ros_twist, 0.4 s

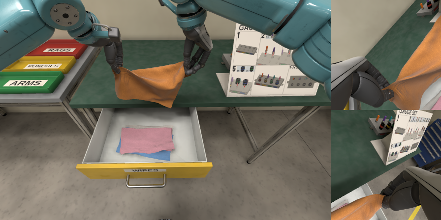R 551 -69 1062, -10 28 -95, 33 -90 -30, 0, tips 15 45 124, 22 52 126, 4 45 122. L 555 147 1062, 0 0 -100, -99 13 0, 0, tips 15 -41 122, 16 -56 125, 5 -55 123. Base. Head 0 49. Camera 166 0 1310, 66 0 -75, 0 -100 0

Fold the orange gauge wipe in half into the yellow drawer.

right_twist: {linear: {x: 0.002, y: 0.001, z: 0.008}, angular: {x: 0.00, y: 0.00, z: 0.00}}
right_gripper: {position: 0.000}
right_thumb: {thumb_x: 0.000, thumb_y: 0.000, thumb_z: 0.000}
right_index: {index_x: 0.000, index_y: 0.000, index_z: 0.000}
right_middle: {middle_x: 0.000, middle_y: 0.000, middle_z: 0.000}
left_twist: {linear: {x: 0.000, y: 0.004, z: 0.007}, angular: {x: 0.00, y: 0.00, z: 0.00}}
left_gripper: {position: 0.004}
left_thumb: {thumb_x: -0.008, thumb_y: 0.073, thumb_z: 0.027}
left_index: {index_x: 0.001, index_y: -0.056, index_z: 0.020}
left_middle: {middle_x: -0.003, middle_y: -0.033, middle_z: 0.010}
cmd_vel: {linear: {x: 0.000, y: 0.000}, angular: {z: 0.000}}
head: {pan: 0.00, tilt: 0.00}
